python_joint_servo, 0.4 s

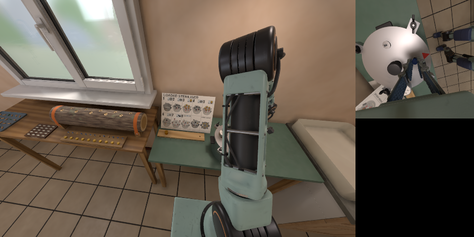R joints -14 37 -47 116 39 44 38, 423 -174 196, 0 1 -100, -100 9 0, 16. Torso joints 439. Base. Camera 0 144 797, 70 7 -71, 11 -99 0
arm.servo_j([-0.243, 0.638, -0.821, 2.029, 0.682, 0.774, 0.664])
arm.gripper.move(0.016)
torso.move(0.439)
base.move(0.000, 0.000, 0.000)

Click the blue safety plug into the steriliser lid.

arm.servo_j([-0.221, 0.661, -0.794, 2.032, 0.706, 0.750, 0.643])
arm.gripper.move(0.009)
